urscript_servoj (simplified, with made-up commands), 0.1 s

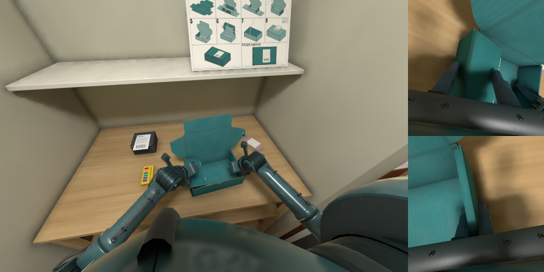R joints 1 29 -16 107 17 -70 21, 459 -266 24, 51 1 -86, 3 -100 0, 9. L joints 20 11 -51 102 8 -68 66, 455 -41 73, 55 -36 -75, 3 -89 45, 58. Torso joints 474. Base. Head -14 43. Camera 107 -19 608, 71 -17 -68, -24 -97 0
right: servoj([0.0130, 0.4978, -0.2756, 1.8712, 0.2957, -1.2173, 0.3725])
right: rq_move(233)
left: servoj([0.3542, 0.1837, -0.8955, 1.7800, 0.1429, -1.1790, 1.1466])
left: rq_move(121)
set_torso([0.474])
set_base([0.000, 0.000, 0.0000])
set_head([-0.2394, 0.7512])

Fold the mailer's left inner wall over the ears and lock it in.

right: servoj([-0.0016, 0.4877, -0.2829, 1.8368, 0.2908, -1.1595, 0.3674])
right: rq_move(236)
left: servoj([0.4095, 0.1288, -0.9667, 1.6954, 0.0637, -1.2947, 1.1454])
left: rq_move(138)
set_base([0.000, 0.000, 0.0001])
